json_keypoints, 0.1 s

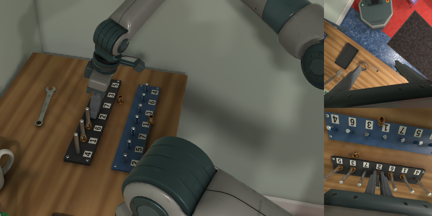R 441 -675 29, 16 -16 -97, 70 71 0, 13. L 666 -67 268, 0 0 -100, 0 100 0, 128. Camera 827 114 842, -46 -58 -67, -81 58 6
{"right": {"points": [421.9, -656.0, 145.6, 429.4, -686.3, 28.5, 452.6, -663.0, 28.6]}, "left": {"points": [666.1, -66.9, 387.8, 665.9, 7.3, 268.0, 666.0, -140.7, 267.7]}}

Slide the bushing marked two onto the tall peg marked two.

{"right": {"points": [421.9, -656.1, 144.5, 421.2, -694.5, 27.4, 460.5, -654.8, 27.5]}, "left": {"points": [666.0, -67.0, 387.8, 665.9, 7.2, 267.9, 665.9, -140.8, 267.7]}}
